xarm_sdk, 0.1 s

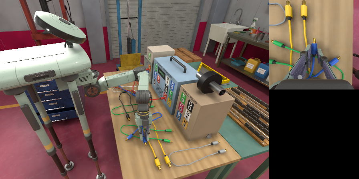R 367 -469 869, -8 -25 -97, -95 32 0, 17. Base. Camera 63 -882 1549, 41 71 -57, 86 -50 0
arm.set_servo_cartesian([367.3, -468.9, 869.3, 179.9, -15.0, -108.4])
arm.set_gripper_position(118)
base.move(0.0, 0.0, 0.0)

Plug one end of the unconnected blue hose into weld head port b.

arm.set_servo_cartesian([402.9, -463.8, 878.7, 179.9, -15.0, -91.7])
arm.set_gripper_position(0)
base.move(0.2, -0.1, 0.0)
